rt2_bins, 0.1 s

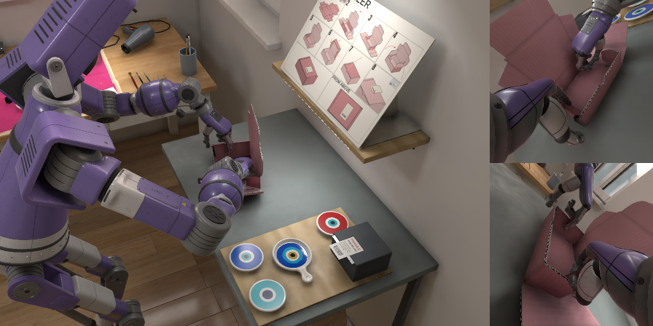R 541 -32 815, 33 -1 -94, 58 80 19, 0, tips 16 42 105, 19 57 108, 6 46 60, -10 43 56. L 523 140 842, -3 1 -100, -70 72 3, 41, tips 15 -8 124, 15 -85 126, 6 -44 74, -10 -41 66. Base. Camera 45 -1029 1891, 33 67 -66, 90 -44 0

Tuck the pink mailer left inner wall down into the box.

0 128 128 128 128 128 128 255 128 128 128 128 128 128 128 128 128 128 128 128 130 130 128 128 127 112 149 128 128 128 128 128 128 128 128 128 128 128 128 128 128 128
